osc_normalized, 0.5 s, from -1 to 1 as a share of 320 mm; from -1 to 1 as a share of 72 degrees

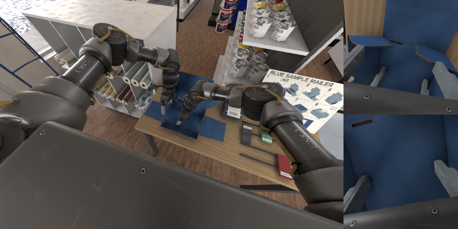R 511 89 17, 1 26 -97, 100 -5 0, 102. L 507 181 99, -21 1 -98, 97 -8 -21, 109. Base. Camera 112 20 683, 50 17 -85, 31 -95 0

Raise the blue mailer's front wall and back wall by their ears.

[0.000, 0.000, 0.000, 0.000, 0.000, 0.000, -0.85, -0.029, 0.001, -0.031, -0.003, -0.078, 0.014, -1.00, 0.000, 0.000, 0.000]
